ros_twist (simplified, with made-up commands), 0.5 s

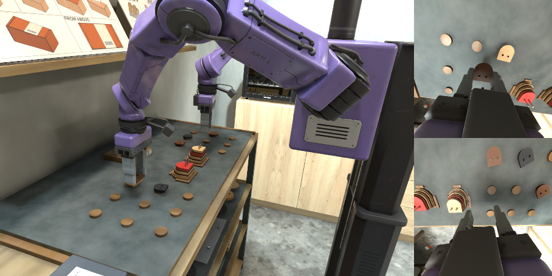R 426 -116 115, 0 0 -100, 17 -99 0, 50. L 495 239 82, 0 0 -100, 1 -100 0, 41. Base. Camera 120 809 443, 29 -89 -36, -95 -32 4

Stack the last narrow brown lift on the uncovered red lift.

right_twist: {linear: {x: 0.023, y: -0.204, z: -0.041}, angular: {x: -0.01, y: 0.01, z: 0.48}}
right_gripper: {position: 0.050}
left_twist: {linear: {x: -0.086, y: -0.205, z: 0.058}, angular: {x: 0.01, y: 0.00, z: -0.02}}
left_gripper: {position: 0.038}
cmd_vel: {linear: {x: 0.000, y: 0.000}, angular: {z: 0.000}}
